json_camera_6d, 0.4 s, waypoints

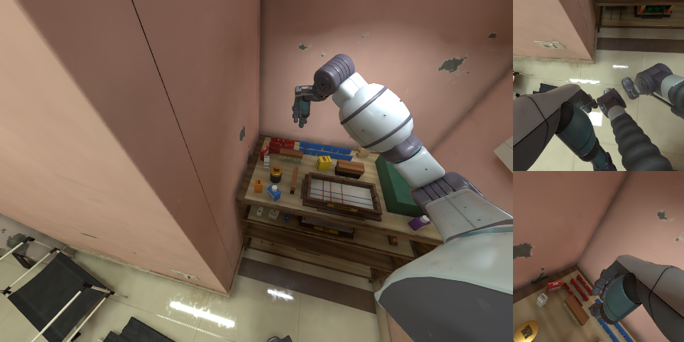R 182 -209 761, 0 66 75, -15 -74 66, 15, tips 21 40 153, 34 76 154, 9 76 154. L -126 647 500, 32 95 0, 25 -9 -96, 119, tips 21 14 152, 30 -130 154, 6 -130 154. Base. Camera 1476, 0 -66 -75
{"right": {"position": [0.182, -0.209, 0.761], "rotation": [-0.989, 0.110, -0.096, -0.146, -0.739, 0.658], "gripper": 0.015, "thumb": [0.021, 0.040, 0.153], "index": [0.034, 0.076, 0.154], "middle": [0.009, 0.076, 0.154]}, "left": {"position": [-0.126, 0.647, 0.500], "rotation": [0.913, -0.310, 0.264, 0.250, -0.085, -0.964], "gripper": 0.119, "thumb": [0.021, 0.014, 0.152], "index": [0.030, -0.130, 0.154], "middle": [0.006, -0.130, 0.154]}, "base": [0.000, 0.000, 0.000]}

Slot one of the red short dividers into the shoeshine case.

{"right": {"position": [0.183, -0.289, 0.893], "rotation": [-0.983, -0.142, 0.118, 0.185, -0.736, 0.651], "gripper": 0.015, "thumb": [0.021, 0.040, 0.153], "index": [0.034, 0.075, 0.154], "middle": [0.009, 0.076, 0.154]}, "left": {"position": [-0.126, 0.646, 0.501], "rotation": [0.913, -0.310, 0.264, 0.251, -0.084, -0.964], "gripper": 0.119, "thumb": [0.021, 0.013, 0.152], "index": [0.030, -0.130, 0.154], "middle": [0.006, -0.130, 0.154]}, "base": [0.000, 0.000, 0.000]}
